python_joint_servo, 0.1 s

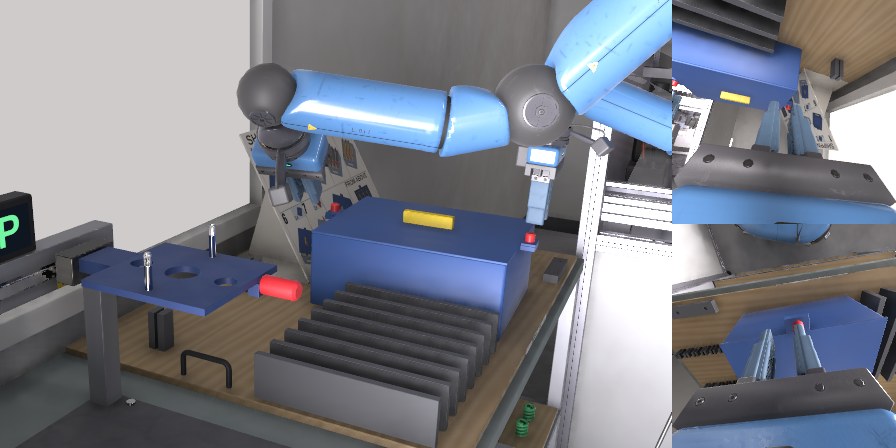R joints -41 11 99 -1 -108 21, 404 59 189, 3 1 -100, -32 95 0, 26. L joints 39 36 61 45 -104 -95, 585 428 256, 30 -64 -71, 90 43 0, 16. Torso joints 825. Base. Camera -178 1218 549, 64 -71 -30, -74 -67 3
right.servo_j([-0.709, 0.189, 1.728, -0.013, -1.883, 0.374])
right.gripper.move(0.026)
left.servo_j([0.680, 0.626, 1.059, 0.783, -1.818, -1.654])
left.gripper.move(0.016)
torso.move(0.825)
base.move(0.000, 0.000, 0.000)

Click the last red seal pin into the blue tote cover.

right.servo_j([-0.621, 0.110, 1.904, -0.028, -1.919, 0.280])
left.servo_j([0.680, 0.625, 1.062, 0.783, -1.819, -1.653])
